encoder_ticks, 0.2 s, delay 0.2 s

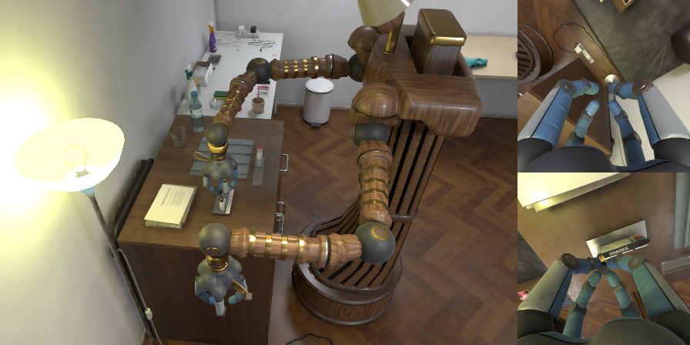R joints -9 92 -98 74 94 -83 -126, 615 273 961, 0 0 -100, -88 -47 1, 21, tips 0 -20 178, 20 0 178, 0 20 178, -20 0 178. L joints 93 85 -82 88 84 -98 -87, 502 781 1017, 0 0 -100, -17 99 0, 33, tips 0 26 179, 26 0 179, 0 -26 178, -27 0 179. Torso joints 309. Base. Camera 311 1361 2062, 10 -74 -67, -99 -14 0
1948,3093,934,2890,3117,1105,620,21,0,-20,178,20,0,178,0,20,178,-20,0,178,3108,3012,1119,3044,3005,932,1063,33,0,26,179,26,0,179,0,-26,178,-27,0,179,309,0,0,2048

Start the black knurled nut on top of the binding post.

1939,3089,936,2880,3110,1109,606,6,0,-17,176,15,0,175,0,15,175,-15,0,176,3108,3012,1119,3043,3005,932,1063,33,0,26,179,26,0,179,0,-26,178,-27,0,179,309,0,0,2048
